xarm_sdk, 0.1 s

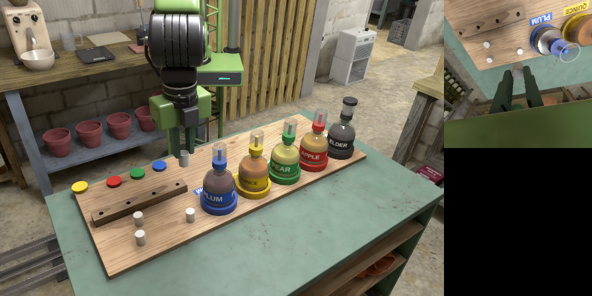R 976 -7 208, 1 0 -100, -49 87 -1, 21. Base. Camera 1564 29 638, -82 6 -58, 6 100 2
arm.set_servo_cartesian([976.1, -6.9, 207.9, -179.7, 0.4, -150.9])
arm.set_gripper_position(172)
base.move(0.0, 0.0, 0.0)

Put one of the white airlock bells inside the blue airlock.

arm.set_servo_cartesian([949.5, 32.8, 228.9, -180.1, 0.7, -150.9])
arm.set_gripper_position(0)
